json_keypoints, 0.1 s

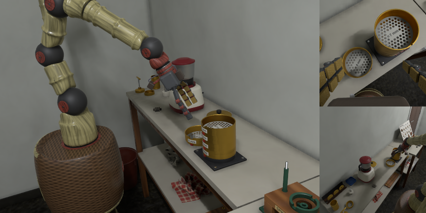R 504 -269 157, 43 -15 -89, -32 -95 0, 132. Base. Camera 262 -1224 574, 12 92 -36, 98 -17 -10
{"arm": {"points": [452.2, -251.1, 263.9, 528.9, -197.5, 157.0, 479.8, -341.2, 157.6]}, "base": [0.0, 0.0, 0.000]}

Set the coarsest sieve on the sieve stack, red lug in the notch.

{"arm": {"points": [458.8, -212.6, 223.4, 532.1, -156.7, 115.4, 486.8, -301.6, 116.4]}, "base": [0.0, 0.2, 0.000]}
